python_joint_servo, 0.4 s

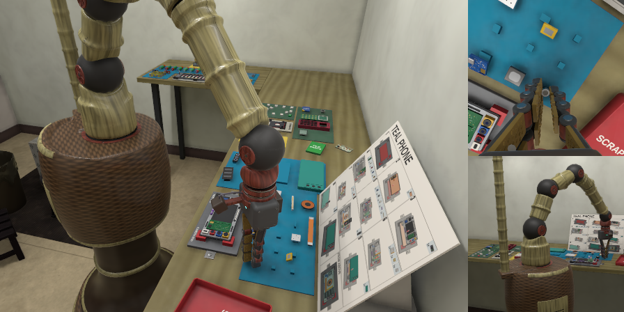R joints 73 26 33 80 0 40 -62, 216 -587 28, 0 0 -100, -18 -98 0, 10. Torso joints 209. Camera -65 -991 577, 42 75 -51, 88 -48 2
arm.servo_j([1.266, 0.456, 0.578, 1.405, 0.002, 0.694, -1.090])
arm.gripper.move(0.010)
torso.move(0.209)

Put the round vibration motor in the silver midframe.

arm.servo_j([1.260, 0.422, 0.571, 1.425, 0.000, 0.717, -1.070])
arm.gripper.move(0.008)
